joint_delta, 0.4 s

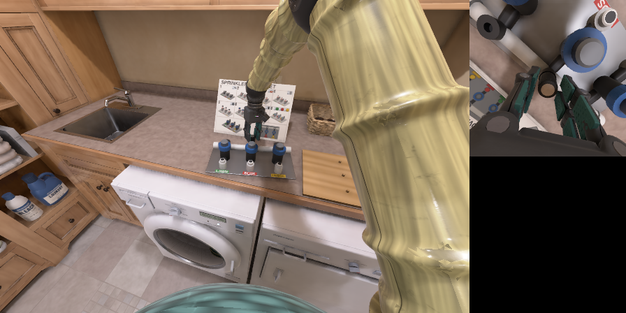R joints 137 -14 7 82 7 -53 164, 838 -10 98, -1 0 -100, -44 90 1, 37. Torso joints 661. Base. Camera 135 8 559, 76 7 -65, 10 -100 0

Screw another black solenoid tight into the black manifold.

R504500500500502496501499 B500500500
